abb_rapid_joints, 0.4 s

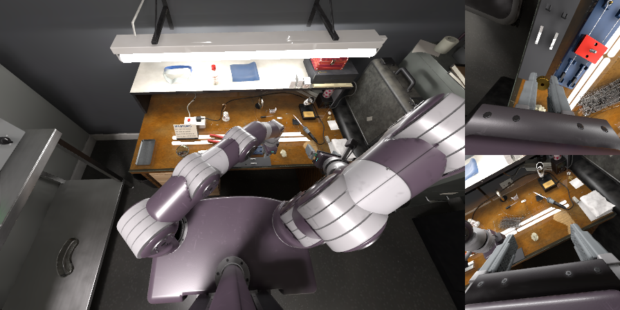R joints 57 -8 54 130 134 49 10, 325 -376 279, 77 -19 -61, -30 -95 -9, 94. L joints -46 79 12 39 -1 50 -33, 441 -206 65, 1 0 -100, 98 18 1, 22. Torso joints 768. Base. Camera 6 -6 875, 47 -2 -88, -5 -100 0
T_ROB_R: MoveAbsJ [57.1,-8.1,53.9,129.9,134.2,49.1,10.1], vmax, fine, tool0;
T_ROB_R: g_MoveTo 94.0;
T_ROB_L: MoveAbsJ [-46.1,78.8,11.7,39.1,-0.5,49.8,-33.4], vmax, fine, tool0;
T_ROB_L: g_MoveTo 22.0;
Set_torso [767.9];
Set_base [0.0,0.0,0.0];

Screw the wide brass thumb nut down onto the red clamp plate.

T_ROB_R: MoveAbsJ [57.1,-8.0,53.8,129.9,134.1,49.1,10.2], vmax, fine, tool0;
T_ROB_L: MoveAbsJ [-42.7,81.3,9.8,36.5,-0.9,51.1,-0.6], vmax, fine, tool0;
T_ROB_L: g_MoveTo 0.0;
Set_base [-0.1,0.0,0.0];
